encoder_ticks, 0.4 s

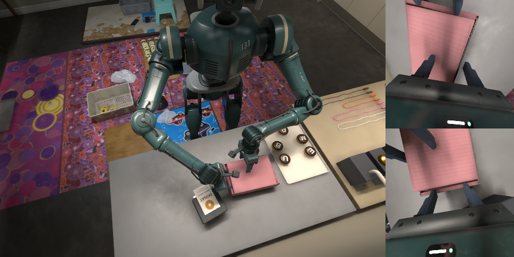R joints 77 26 -104 76 108 -49 -55, 505 -42 75, -4 48 -88, 100 6 -1, 64. L joints 56 24 -78 101 46 -91 -13, 447 59 87, 24 2 -97, -97 -7 -24, 69. Torso joints 423. Base. Camera 688 -209 946, -48 5 -88, 14 99 -2
2927,2347,863,2911,3282,1491,1427,64,2689,2318,1166,3200,2572,1016,1896,69,423,0,0,2048

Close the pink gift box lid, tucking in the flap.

2921,2339,859,2897,3281,1489,1424,64,2674,2309,1165,3158,2597,1029,1873,68,422,0,0,2048
